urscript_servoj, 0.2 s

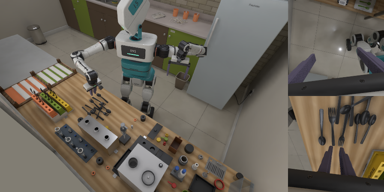R joints 81 40 -80 96 81 -114 -7, 446 -266 115, -16 -29 -94, 87 -49 0, 20. L joints 87 105 -47 139 122 -114 42, 199 380 264, 0 0 -100, 0 -100 0, 128. Torso joints 327. Base. Camera 1148 314 1016, -65 -13 -75, -24 97 4
servoj([1.4112, 0.6951, -1.3916, 1.6672, 1.4143, -1.9921, -0.1144]) # right
rq_move(215) # right
servoj([1.5148, 1.8255, -0.8219, 2.4189, 2.1370, -1.9968, 0.7258]) # left
rq_move(0) # left
set_torso([0.327])
set_base([0.000, 0.000, 0.0000])

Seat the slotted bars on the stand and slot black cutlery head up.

servoj([1.4781, 0.5965, -1.6030, 1.6574, 1.4393, -1.8916, -0.1261]) # right
servoj([1.5147, 1.8252, -0.8209, 2.4193, 2.1387, -1.9963, 0.7273]) # left
set_base([0.000, 0.000, 0.0004])
